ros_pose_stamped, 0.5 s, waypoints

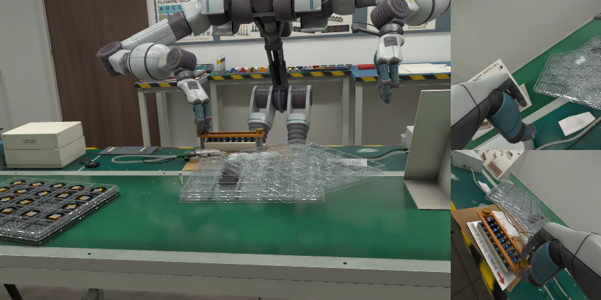R 534 -118 86, 0 1 -100, 79 61 1, 18, tips 21 37 154, 34 77 154, 9 74 154. L 580 480 208, 1 0 -100, -98 -17 -1, 30, tips 22 -23 153, 22 -92 155, 9 -54 92. Base. Camera 1962 519 441, -90 -35 -27, -34 94 -6
right_pose: {position: {x: 0.5345, y: -0.1178, z: 0.0857}, orientation: {x: -0.440, y: -0.898, z: -0.006, w: 0.002}}
right_gripper: {position: 0.0183}
right_thumb: {thumb_x: 0.0208, thumb_y: 0.0370, thumb_z: 0.1536}
right_index: {index_x: 0.0336, index_y: 0.0771, index_z: 0.1544}
right_middle: {middle_x: 0.0090, middle_y: 0.0743, middle_z: 0.1538}
left_pose: {position: {x: 0.5796, y: 0.4801, z: 0.2082}, orientation: {x: -0.766, y: 0.643, z: -0.004, w: 0.004}}
left_gripper: {position: 0.0298}
left_thumb: {thumb_x: 0.0217, thumb_y: -0.0233, thumb_z: 0.1532}
left_index: {index_x: 0.0217, index_y: -0.0925, index_z: 0.1549}
left_middle: {middle_x: 0.0085, middle_y: -0.0545, middle_z: 0.0924}
base: {forward: 0.0000, left: 0.0000, turn_left: 0.000}

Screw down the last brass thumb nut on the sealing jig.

right_pose: {position: {x: 0.5341, y: -0.1183, z: 0.0847}, orientation: {x: -0.223, y: -0.975, z: -0.004, w: -0.001}}
right_gripper: {position: 0.0292}
right_thumb: {thumb_x: 0.0215, thumb_y: 0.0311, thumb_z: 0.1534}
right_index: {index_x: 0.0336, index_y: 0.0831, index_z: 0.1544}
right_middle: {middle_x: 0.0090, middle_y: 0.0831, middle_z: 0.1538}
left_pose: {position: {x: 0.5799, y: 0.4802, z: 0.2080}, orientation: {x: -0.766, y: 0.643, z: -0.003, w: 0.004}}
left_gripper: {position: 0.0301}
left_thumb: {thumb_x: 0.0216, thumb_y: -0.0234, thumb_z: 0.1532}
left_index: {index_x: 0.0216, index_y: -0.0924, index_z: 0.1549}
left_middle: {middle_x: 0.0084, middle_y: -0.0540, middle_z: 0.0919}
